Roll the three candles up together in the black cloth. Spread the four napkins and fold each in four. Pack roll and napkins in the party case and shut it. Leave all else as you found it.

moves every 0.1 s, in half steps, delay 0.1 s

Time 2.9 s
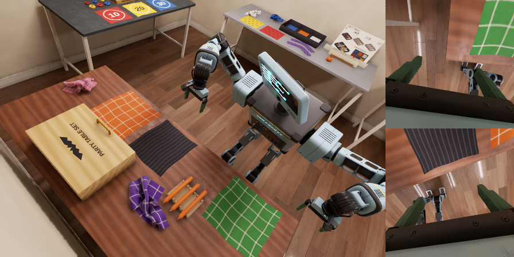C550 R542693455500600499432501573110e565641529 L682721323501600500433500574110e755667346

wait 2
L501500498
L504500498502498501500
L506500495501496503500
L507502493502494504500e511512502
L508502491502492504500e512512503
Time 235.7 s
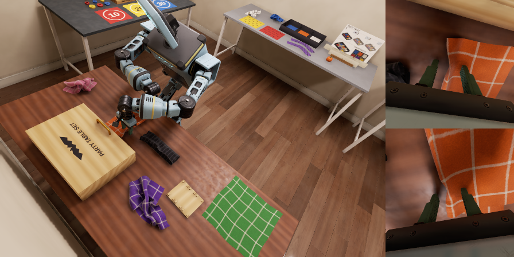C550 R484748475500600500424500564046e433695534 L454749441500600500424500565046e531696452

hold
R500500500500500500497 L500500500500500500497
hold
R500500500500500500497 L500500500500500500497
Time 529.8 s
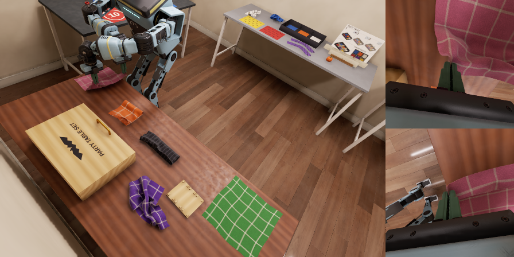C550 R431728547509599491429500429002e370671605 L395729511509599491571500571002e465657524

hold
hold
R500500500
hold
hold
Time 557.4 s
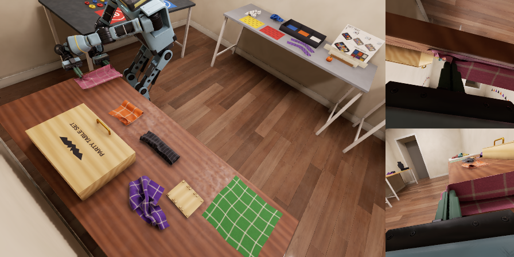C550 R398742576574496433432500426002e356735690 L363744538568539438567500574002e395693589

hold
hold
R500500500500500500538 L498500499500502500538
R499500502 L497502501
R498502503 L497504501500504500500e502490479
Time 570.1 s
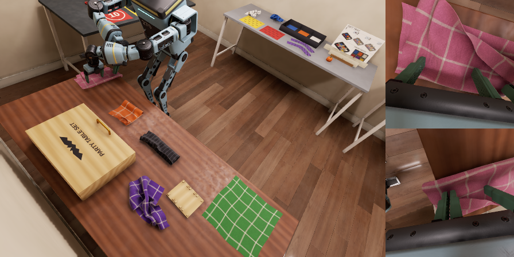C550 R409746564471595488438472426004e372670622 L382748541490599509565500576096e462682549

R491502506 L494502505502500501500
R493500507 L494500505
R492500509500502500500 L494500505
R490500508 L494500505
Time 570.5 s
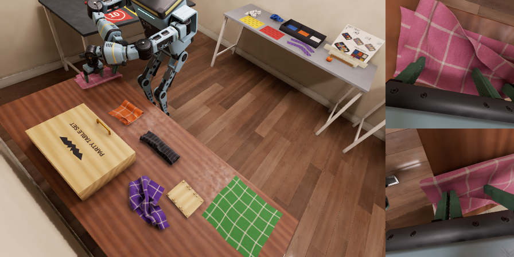C550 R407747565471595488438472427004e370670624 L380749543489599510565499576096e461682551

R490500508502500501500 L494500505501500503500
R492500509 L494500505
R493500507 L494500505
R491500506 L493500507
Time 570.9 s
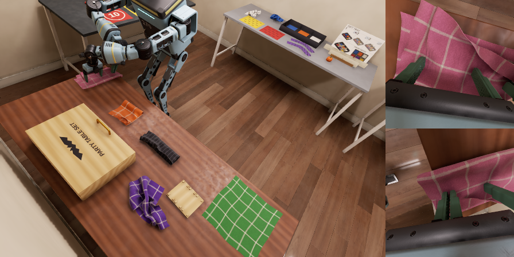C550 R405747567470595489438472427004e369670624 L379749544488599510565500576096e461682551

R490500508 L492500504
R492500509502502501500 L493500503
R492500509 L494500505
R490500508 L494500505502500501500
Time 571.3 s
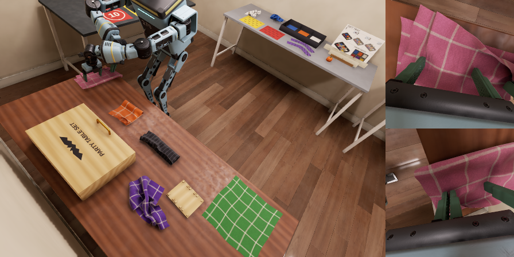C550 R403747569470595490438472427004e367669626 L378749545488599510565500576096e459682553

R490500508 L494502505
R492500509 L494502505
R493500507 L494500505
R491500506502500501500 L494500505
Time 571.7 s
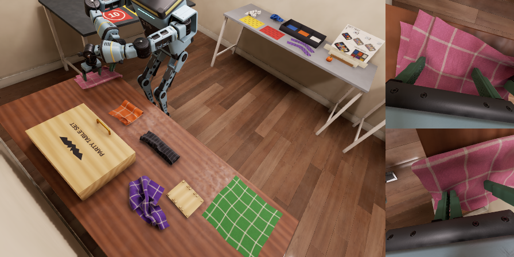C550 R401747570470595490438472427004e366669627 L377749546488599511564499576096e458682554

R490500508e496492502 L493500507501500503500
R492500509 L493500507
R492500509 L494500505
R490500508501500503500 L492500504
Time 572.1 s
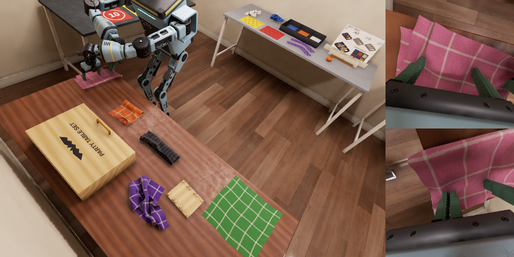C550 R399747572469595491438473427004e364668629 L375749548486598511564500576096e457683555

R490500508 L492500504
R493500507 L494500505502500501500
R493500507 L493500507
R490500508502502501500 L493500507502500501500
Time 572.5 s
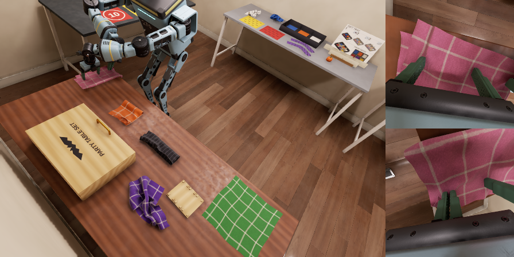C550 R398747574468594491438472427004e363668630 L374749549486598512565500576096e456682557

R490500508 L493500507
R490500508 L494500505502500501500
R492500509502500501500 L493500507
R492500509 L493500507
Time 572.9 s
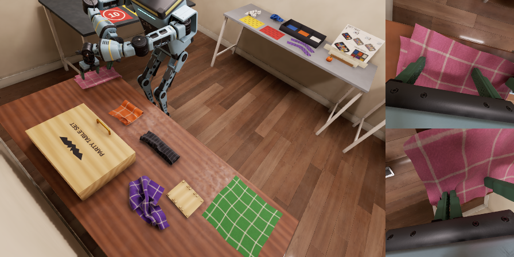C550 R395747575467594492438472427004e362668631 L372749550485598513565500576096e454682559

R490500508 L493500507
R490500508 L492500504501500503500
R493500507502500501500 L492500504
R495500504 L495500504
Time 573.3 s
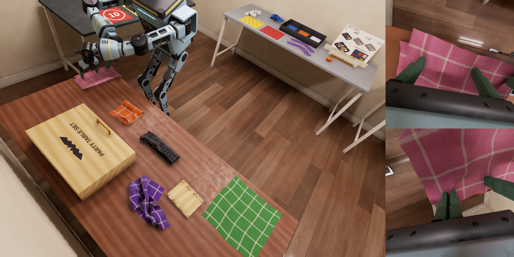C550 R393747577467594492438472427004e360667632 L370749551485598513565500576096e453682560

hold
R499500502
hold
hold
R501500503
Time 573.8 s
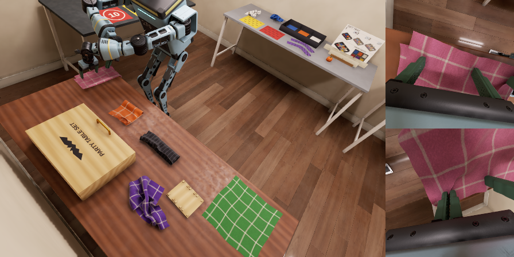C550 R393747578467594493438472427004e360667633 L370749552484598513565500576096e453682561

R501500506 L500498500
R502500511 L498494499
R503500517 L498492499
R504500522 L500490500
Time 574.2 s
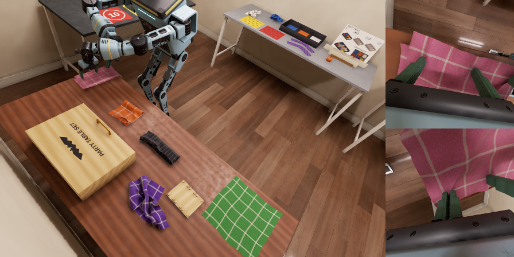C550 R393747579467594493438472427004e359667634 L369748552484598513565500576096e453682561

R505500525 L501486498e501486491
R508500524 L502482497
R508500524 L503478495
R508502524e493492507 L505478496
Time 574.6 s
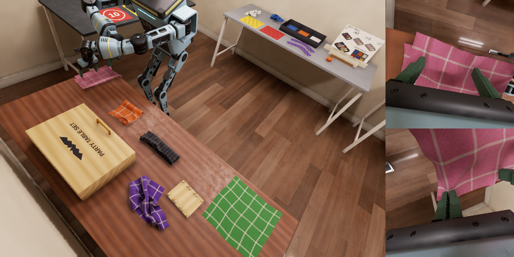C550 R394747585466594493438472427004e358667636 L370745551484598513565500576096e454679558

R508500524 L507474497
R509498523 L508474498
R508498520 L509476497
R508496517 L508478498
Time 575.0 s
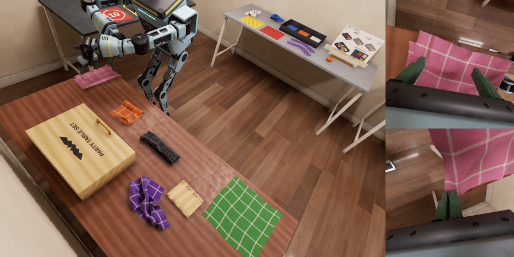C550 R396747590466594493438472427004e357666637 L371739551484598513565500576096e456677554

R509494516 L509476497
R509492516 L511476498
R507492514 L512476496
R508492513 L512478496503500499500
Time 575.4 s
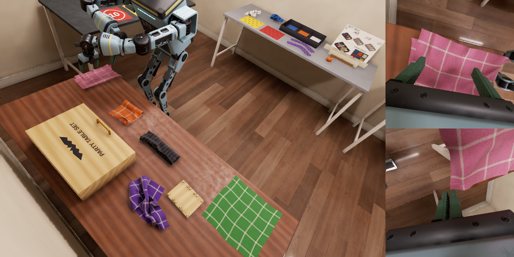C550 R398746593466594493438472427004e356666637 L373735550484598513565500576096e458676552

R508492513 L511478498
R507492512 L510480500
R506494509 L508482498
R505496506 L507488497
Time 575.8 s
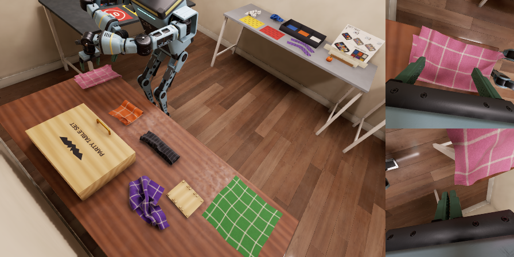C550 R399744596466594493438472427004e356665638 L376730550484598514565499576096e462673548

R504498505 L503492499
R501498503
L500500500
hold
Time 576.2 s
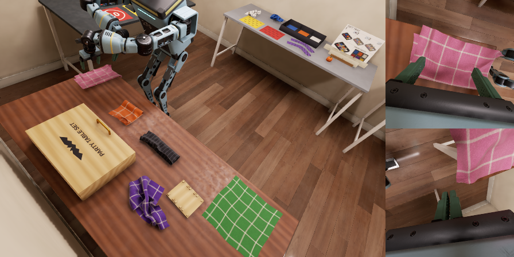C550 R400743597466594493438472427004e356665638 L376728549484598514565499576096e462673547

hold
R500500500497500501540 L507500500496500502460
R502502501493500503540 L513500502495500504460
R503502502489498505539 L525498505491500506460
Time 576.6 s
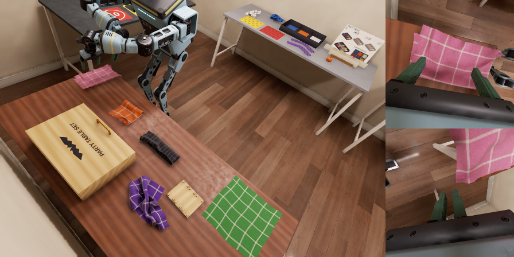C550 R400743597466594491438471427020e356665638 L377728549483598512565501576087e463673547

R505502503487496505500 L535498505488500511472e552496458
R505502506481494507500 L544498506485500514500
R505502506477494509500 L550496508483500515500
R505504506477496509500 L554498510483500515500
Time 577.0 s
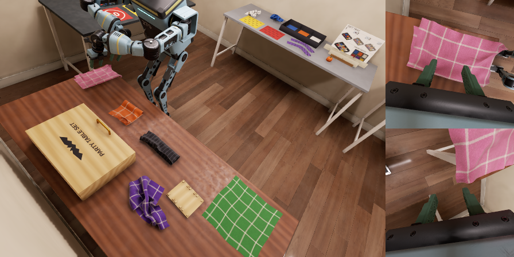C550 R401744598461589477443457430052e355666638 L387728551473596501563517575052e477673536

R505502506477496509500 L554496510482502516500
R505502506476494510500e504510493 L555496511482502516500
R505502506476494510500e510512490 L554496510481500514500
R505502506477494509500e507516493 L551498510481500514500
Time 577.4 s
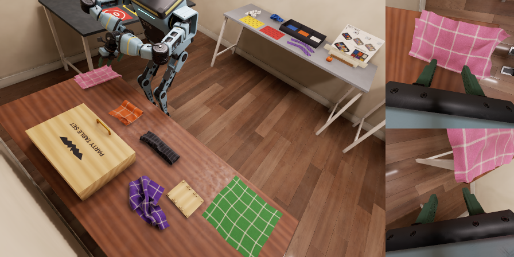C550 R402744599457582462448443436052e356668638 L397727553463592489561533572052e488673531

R507502504477494506500e509518494 L551498510480500515500
R507502504478494507500 L549504514480500515500
R506506502480494508500 L544510518480500515500
R504508498480492508500 L538518523479500517500
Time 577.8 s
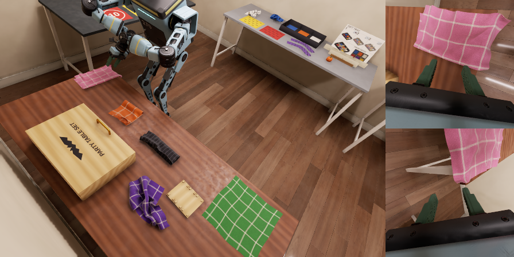C550 R403745600455572447454430445052e358672636 L408727555452584475556551566052e498674528

R502510497480492508500 L533522527478500519500
R502510497483492508500 L529526532477500520500e505536506
R503510495484490506500 L526528532477500520500
R504512493484490506500e506526502 L526526532477500520500
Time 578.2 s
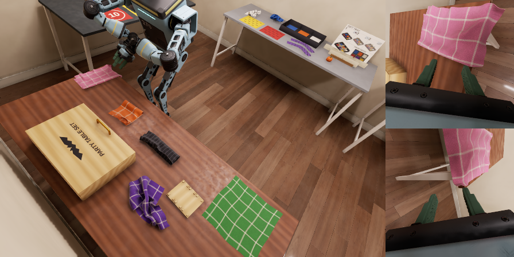C550 R404747599455561435461421453052e360677635 L415732562441571462547569555052e502681528

R504512493483492508500e499540512 L528526534477500520500
R503512495483492508500e498546521 L528526534477500520500
R503510495483490508500e497544522 L525526531477500520500
R503510492482492509500e500542522 L521528526475500519500
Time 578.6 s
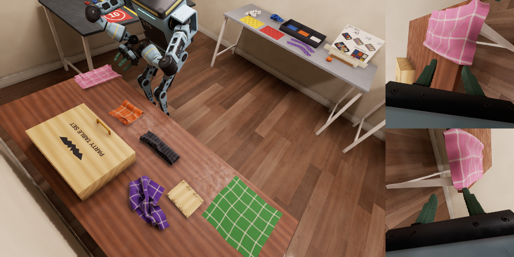C550 R405749597457548423469412463052e361686638 L422738570430552450534585540052e501694533

R502514489480494511500e504546519 L519532522475500519500
R500514486478494514500e509546518 L510534517477500520500
R500514483479496517500e512548518 L502540511477500520500e500554532
R498514482478498519500e516548516 L496542507477500520500e511560537
